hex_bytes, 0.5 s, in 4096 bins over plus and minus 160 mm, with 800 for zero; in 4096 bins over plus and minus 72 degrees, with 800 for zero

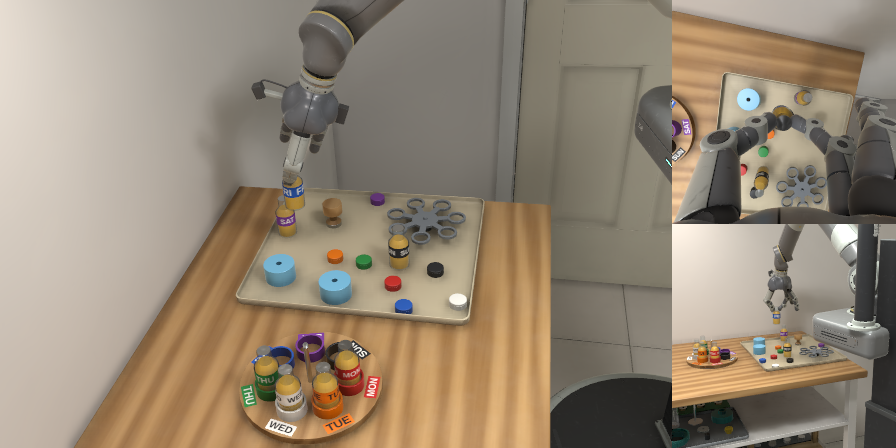R -133 671 1164, -34 94 8, 12 -5 99, 16, tips 0 -21 175, 30 100 174, 0 18 178, -30 95 176. Camera 864, -5 57 82, 100 8 0

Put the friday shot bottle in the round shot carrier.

78F1F986D86080D710FE08008008008007C5813800800800800800800
